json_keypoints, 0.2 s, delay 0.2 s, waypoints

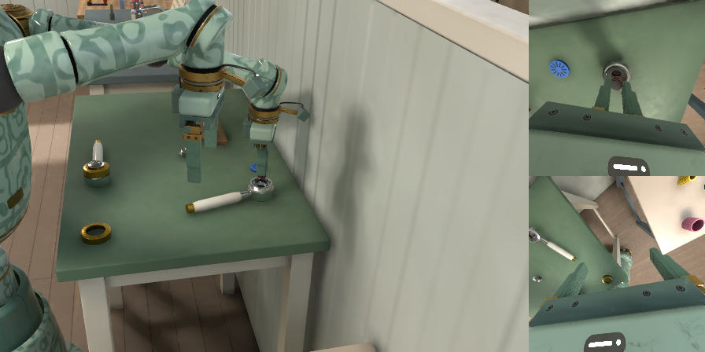R 588 -154 1130, -1 0 -100, 0 -100 0, 110. L 651 183 936, 0 0 -100, 0 -100 0, 20. Camera 762 -934 1548, -8 87 -49, 99 12 5
{"right": {"points": [589.2, -154.1, 1250.4, 588.4, -88.5, 1130.7, 588.6, -218.5, 1130.1]}, "left": {"points": [650.4, 183.6, 1056.5, 650.7, 163.5, 936.5, 650.7, 203.4, 936.5]}}

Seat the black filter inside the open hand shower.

{"right": {"points": [588.0, -154.3, 1249.9, 588.1, -89.3, 1129.9, 588.1, -219.3, 1129.9]}, "left": {"points": [652.1, 184.5, 1031.4, 652.1, 168.0, 911.4, 652.0, 201.0, 911.4]}}
